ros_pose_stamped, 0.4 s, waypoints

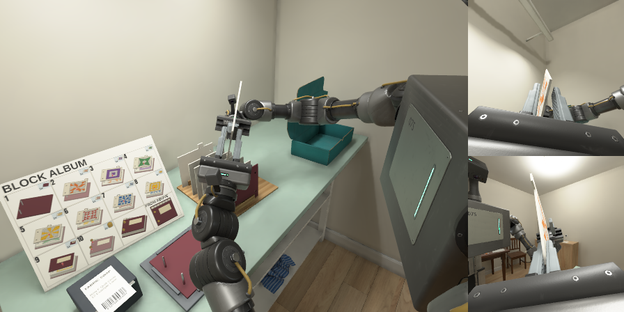R 533 -185 319, -30 91 28, 95 25 21, 4. L 487 -49 370, 7 -79 61, -94 -25 -22, 24. Base. Camera 299 459 620, 30 -82 -50, -95 -32 -5
right_pose: {position: {x: 0.5329, y: -0.1849, z: 0.3193}, orientation: {x: -0.294, y: -0.522, z: -0.538, w: 0.593}}
right_gripper: {position: 0.0037}
left_pose: {position: {x: 0.4871, y: -0.0489, z: 0.3700}, orientation: {x: 0.281, y: -0.340, z: 0.739, w: 0.510}}
left_gripper: {position: 0.0240}
base: {forward: 0.0000, left: 0.0000, turn_left: 0.000}

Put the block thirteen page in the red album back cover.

right_pose: {position: {x: 0.5329, y: -0.1850, z: 0.3193}, orientation: {x: -0.294, y: -0.522, z: -0.538, w: 0.593}}
right_gripper: {position: 0.0000}
left_pose: {position: {x: 0.4874, y: -0.0495, z: 0.3698}, orientation: {x: 0.281, y: -0.339, z: 0.739, w: 0.511}}
left_gripper: {position: 0.0000}
